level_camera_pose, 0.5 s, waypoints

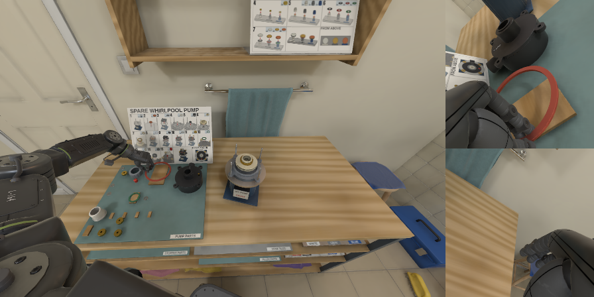R 478 229 146, 0 100 0, 31 0 95, 81, tips 13 -10 103, 18 89 104, 3 90 105, -11 90 102, -24 88 86. L -365 556 463, -5 100 -1, -98 -5 -16, 3, tips 12 -29 105, 20 -43 106, 6 -46 105, -8 -35 49, -18 -34 44. Base. Head 18 42. Camera 612, 0 67 74, 100 0 0
R620557287500600500531500595081t500500500i500500500m500500500r500500500l500500500 L409639366495600499402495484003t500500500i500500500m500500500r500500500l500500500 B500500500 E500500

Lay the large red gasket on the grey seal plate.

L435613370494600499401494487000t504488496i499502498m499504498l500499500
